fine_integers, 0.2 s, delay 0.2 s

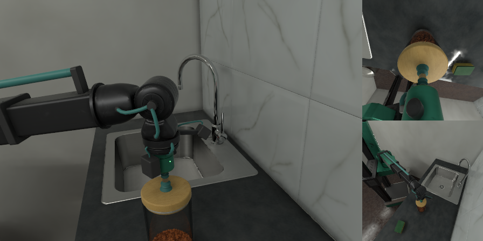R 362 -678 344, 0 0 -100, -27 -96 0, 40. Camera 20 -948 661, 78 51 -36, 53 -85 -6
36240,-67841,34363,-31111,4282,27,4000

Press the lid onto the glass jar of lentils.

36237,-67856,35796,-31110,4280,28,4000
